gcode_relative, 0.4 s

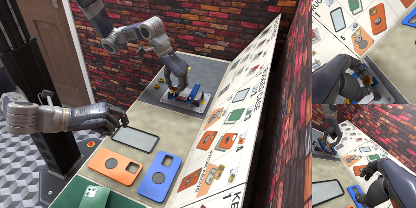R 437 -140 143, 39 35 -85, 63 56 53, 37, tips 15 20 125, 24 73 125, 6 73 125, -10 40 66, -21 39 59. L 497 173 82, 0 0 -100, -98 20 0, 19, tips 16 -28 124, 23 -64 125, 7 -61 126, -10 -43 56, -22 -42 51. Base. Camera 755 -508 635, -34 67 -66, 91 42 -3

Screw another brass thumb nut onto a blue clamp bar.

T1 G91 G1 X0.0 Y0.0 Z0.0 A0.0 B0.0 C0.0 S37.1
T2 G91 G1 X0.4 Y-0.6 Z-13.2 A0.0 B0.0 C0.0 S3.9
